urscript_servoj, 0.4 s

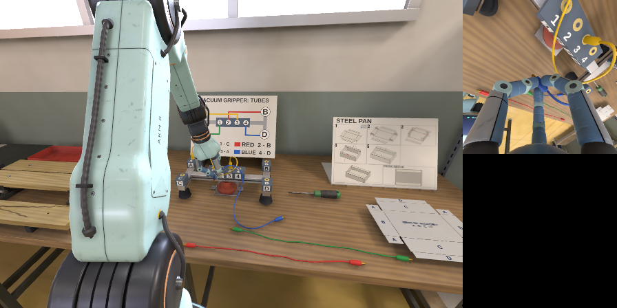R joints -7 23 110 -21 39 101, 486 4 153, 12 -20 -97, 19 -96 22, 9, tips 0 -11 144, 12 4 146, -13 4 145. Torso joints 316. Base. Camera -146 -159 578, 87 14 -47, 14 -99 -3
servoj([-0.1187, 0.4069, 1.9189, -0.3648, 0.6756, 1.7607])
rq_move(239)
set_thumb([0.000, -0.011, 0.144])
set_index([0.012, 0.004, 0.146])
set_middle([-0.013, 0.004, 0.145])
set_torso([0.316])
set_base([0.000, 0.000, 0.0000])

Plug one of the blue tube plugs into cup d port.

servoj([-0.0645, 0.4386, 1.9197, -0.8262, 0.7180, 2.0035])
rq_move(255)
set_index([0.004, 0.002, 0.142])
set_middle([-0.005, 0.003, 0.142])
